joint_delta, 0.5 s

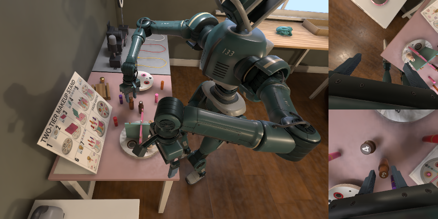R joints 78 48 -101 100 -102 73 -55, 447 -226 89, -1 -1 -100, 94 33 -1, 42. L joints 107 49 -98 85 -79 96 -144, 514 289 324, 0 0 -100, 0 -100 0, 110. Torso joints 443. Base. Camera 664 507 836, -35 -57 -74, -89 45 8

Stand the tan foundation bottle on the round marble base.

R497499499498498498500476 B500500500
